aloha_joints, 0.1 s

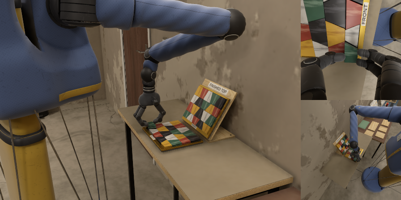R joints 81 24 -117 123 -68 -23 26, 489 -51 39, 0 0 -100, -94 34 0, 30, tips 0 -26 158, 15 26 160, -15 26 160. Torso joints 842. Base. Camera -413 -1162 669, 60 73 -33, 76 -64 -4
[1.421, 0.425, -2.034, 2.142, -1.189, -0.395, 0.449, 0.19, 0.000, -0.026, 0.158, 0.015, 0.026, 0.160, -0.015, 0.026, 0.160, 0.842, 0.000, 0.000, 0.000]

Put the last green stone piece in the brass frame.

[1.411, 0.429, -2.040, 2.138, -1.185, -0.412, 0.448, 0.10, 0.000, -0.021, 0.156, 0.015, 0.021, 0.158, -0.015, 0.021, 0.158, 0.842, 0.000, 0.000, 0.000]
